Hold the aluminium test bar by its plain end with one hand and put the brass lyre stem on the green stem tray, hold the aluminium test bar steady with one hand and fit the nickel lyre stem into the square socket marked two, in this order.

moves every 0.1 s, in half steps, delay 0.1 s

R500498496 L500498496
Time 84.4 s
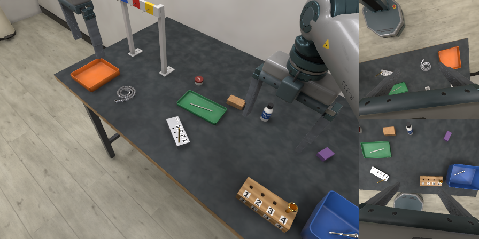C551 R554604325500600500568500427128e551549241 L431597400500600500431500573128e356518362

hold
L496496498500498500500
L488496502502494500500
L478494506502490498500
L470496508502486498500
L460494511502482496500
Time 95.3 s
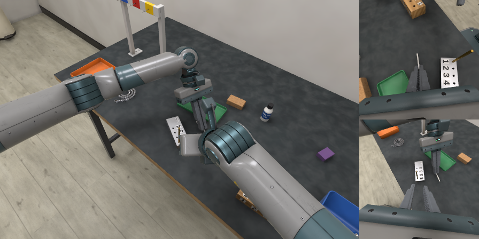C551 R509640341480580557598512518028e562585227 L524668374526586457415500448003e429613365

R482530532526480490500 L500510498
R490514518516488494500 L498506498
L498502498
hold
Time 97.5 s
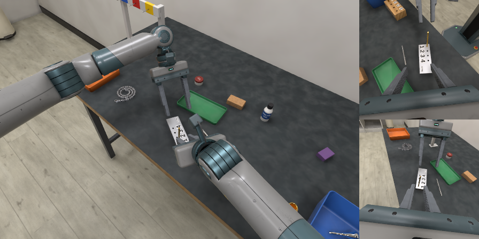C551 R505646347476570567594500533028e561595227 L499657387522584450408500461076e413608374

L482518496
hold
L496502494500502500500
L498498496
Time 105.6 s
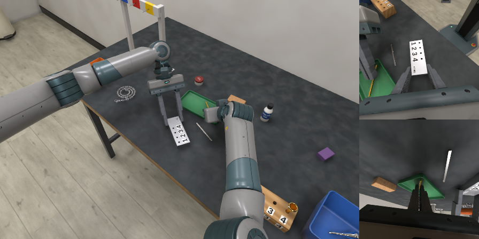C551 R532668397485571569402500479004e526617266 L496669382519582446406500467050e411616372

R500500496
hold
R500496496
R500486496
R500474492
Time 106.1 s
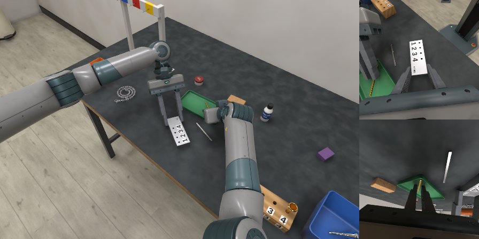C551 R532668397485571569402500479014e526617266 L496669382519582446406500467050e411616372

R496460480500496500500
R489456464500488500500
R481462438498478500500
R477474414498468500500
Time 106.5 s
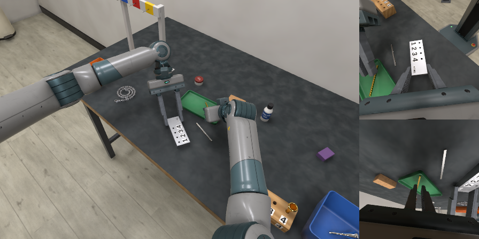C551 R532663394483571568403500475014e529616264 L496669382519582446406500467050e411616372

R473492396500462500500
R470506392500460502500
R475520408502464502500
R479528430500472502500
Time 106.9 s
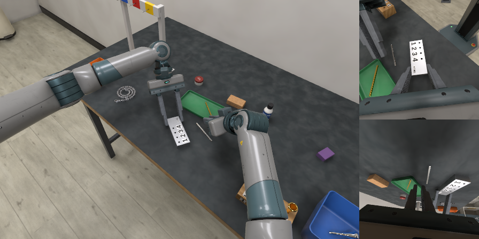C551 R528662378470571563410501457014e538620252 L496669382519582446406500467050e411616372

R485524458
R492514478500492502500
hold
hold
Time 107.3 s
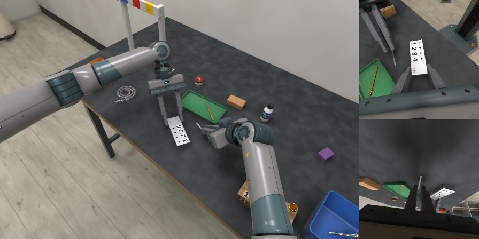C551 R525665371464571560414500448014e541624246 L496669382519582446406500467050e411616372

hold
R500506498
R502516498
R502520498
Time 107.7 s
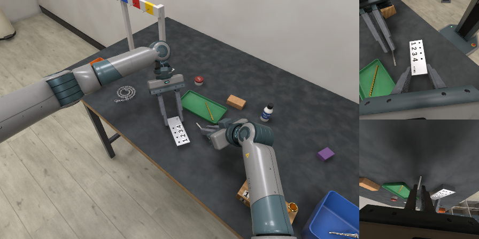C551 R526666371463571560414500448014e541624246 L496669382519582446406500467050e411616372

R500518498
hold
hold
R500500496
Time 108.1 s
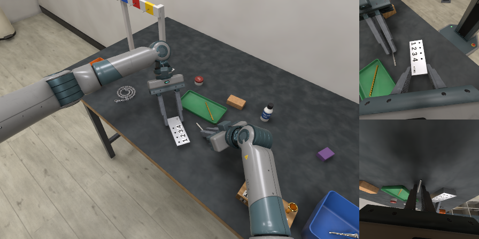C551 R526669371463571560414500448013e540626246 L496669382519582446406500467050e411616372

R500500496500500500487
hold
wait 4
R498494498
R498484498
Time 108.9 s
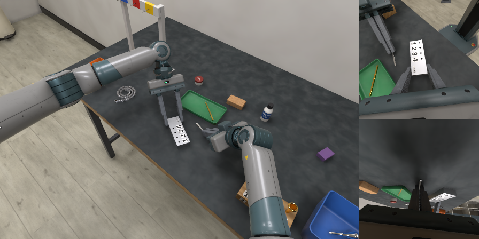C551 R526669371463571560414500448003e540626246 L496669382519582446406500467050e411616372

R498466498498504504500
R496448498494508510500
R492438496486518520500
R486436496476530532500
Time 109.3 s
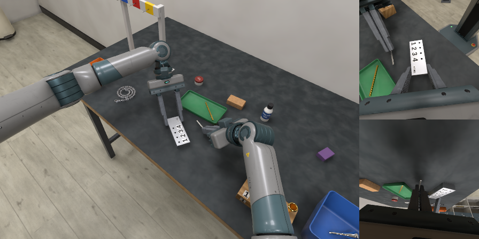C551 R525664371463571560413496451003e541624246 L496669382519582446406500467050e411616372

R480444494467542544500
R476452494459554557500
R472464492451562563500
R470472490445566567500
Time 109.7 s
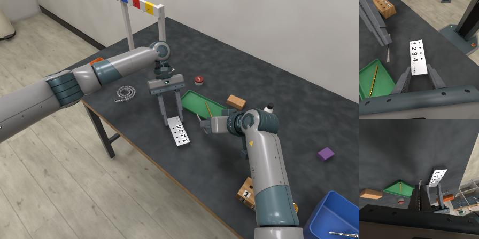C551 R522655371458572556409465477003e542619248 L496669382519582446406500467050e411616372

R468472488441570567500
R468472488437570567500
R466470486435572565500e484486528
R466470484433572563500
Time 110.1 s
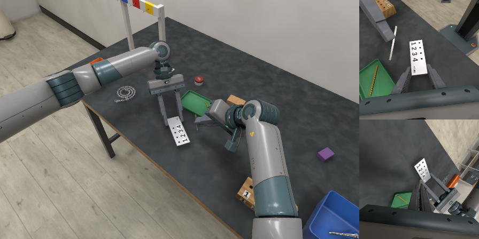C551 R517651370452572549430434528003e541616252 L496669382519582446406500467050e411616372

R464470483433572561500
R462470483431572559500
R460472481429572557500
R460476481427570555500
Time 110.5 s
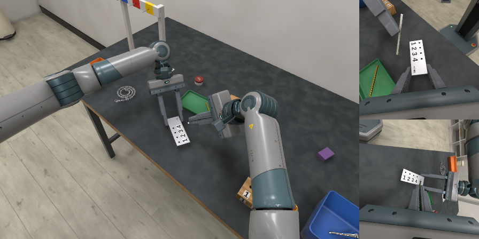C551 R511647367445572542476438574003e539614255 L496669382519582446406500467050e411616372

R460484479427568551500
R460492479429564547500
R464504483437556539500
R470514484446546531500
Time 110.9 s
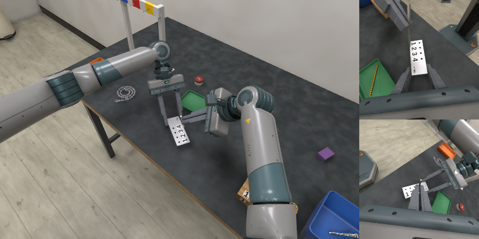C551 R504644364439571535523473594003e538613257 L496669382519582446406500467050e411616372

R478524488462534523500
R486526490474522514500
R492522494486512508500
R496514496494506504500
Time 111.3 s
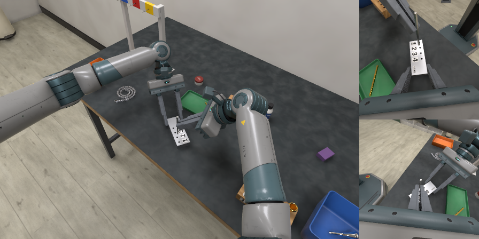C551 R501648363437571531541497591003e537614258 L496669382519582446406500467050e411616372

hold
R500502496
hold
hold
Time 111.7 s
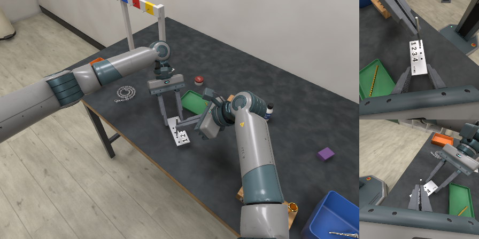C551 R501650363436571531544500590003e536615258 L496669382519582446406500467050e411616372

hold
R500500498
R500504498
R500508498
R500508496
R500506496
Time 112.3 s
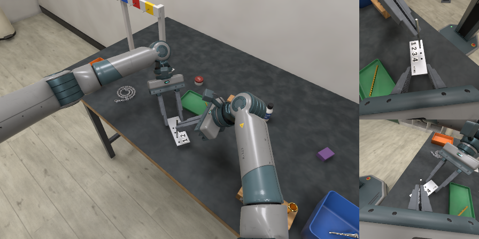C551 R501651363436571531544500590003e536615258 L496669382519582446406500467050e411616372

R500506496
R500506498
R498506498
R498504498
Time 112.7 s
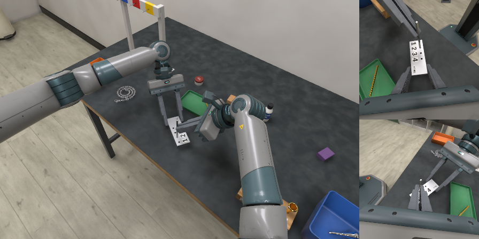C551 R501652363436571531544500590003e536616257 L496669382519582446406500467050e411616372

hold
R500500496
hold
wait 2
R500502496
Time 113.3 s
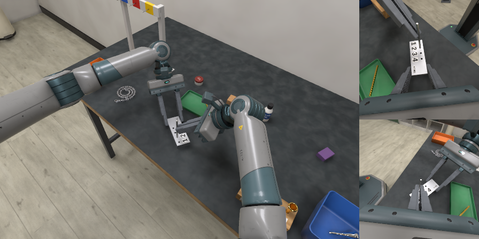C551 R501653363436571531544500590003e536617257 L496669382519582446406500467050e411616372

R500508496
R500512498
R500512498
R500510498
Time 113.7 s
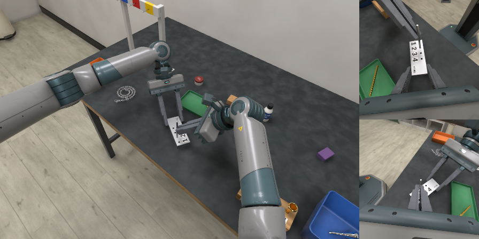C551 R501654363436571531544500590003e535617257 L496669382519582446406500467050e411616372

R500508496
hold
hold
hold
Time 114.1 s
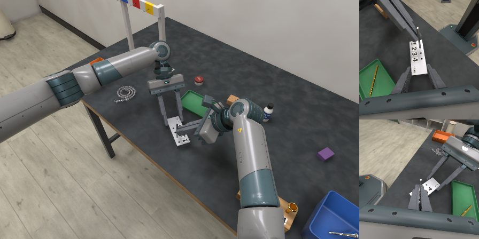C551 R501656363436570531544500590003e535618257 L496669382519582446406500467050e411616372

R498498498500500500525
hold
hold
R500498498
R504492496 L498498496500500500526
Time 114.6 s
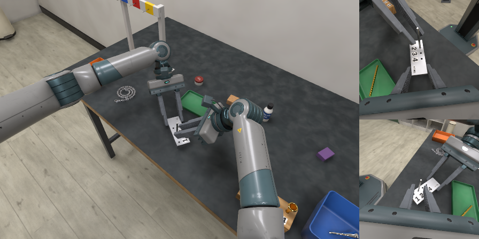C551 R501656363436571531544500590028e535618257 L496669382519582446406500467050e411616372

R510484492
R520460486 L498492500
R530428482 L496482506
R536400479e524452498 L492456514
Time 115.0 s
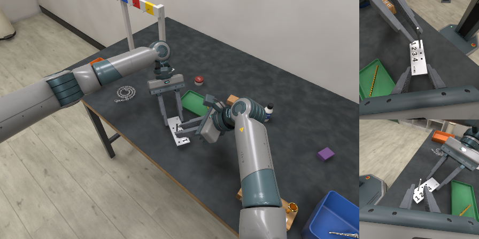C551 R502655362436571531544500590028e536617257 L496669382519582446406500467050e411616372

R536382479e522444502 L492418522
R530386480 L488392526
R522404486 L488376528
R512436490 L490382522
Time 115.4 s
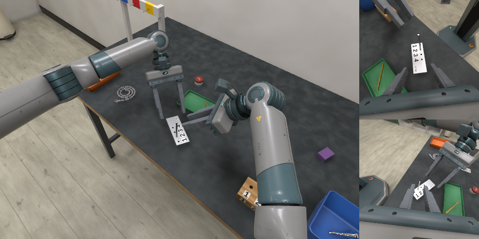C551 R508637359436571531544500590028e541609255 L495659386519582446406500467076e411610374

R504464494 L492402514
L496432506
R498494496500500500500
hold
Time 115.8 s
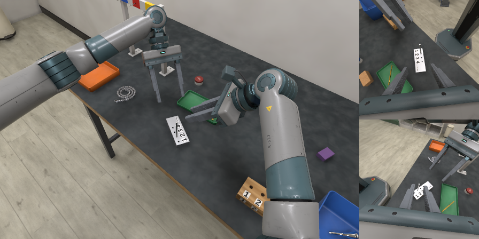C551 R509629358436571531544500590028e542604256 L494642389519582446406500467076e412601376

hold
R500498498
L498496496
hold
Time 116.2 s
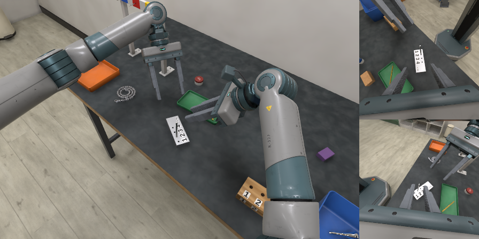C551 R509629358436571531544500590028e542604256 L494640389519582445406500467076e413600376

hold
hold
hold
hold
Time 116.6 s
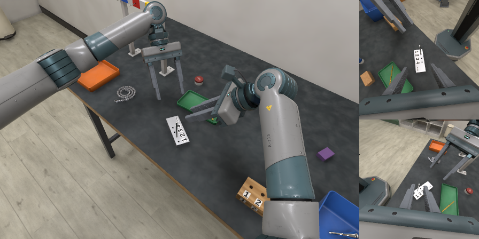C551 R509629358436571531544500590028e542604256 L493640389519582445406500467076e413600376

hold
hold
hold
hold
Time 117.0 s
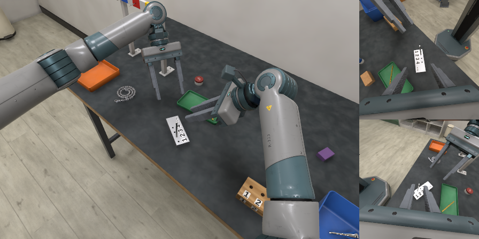C551 R509629358436571531544500590028e542604256 L493640389519582445406500467076e413600376

done
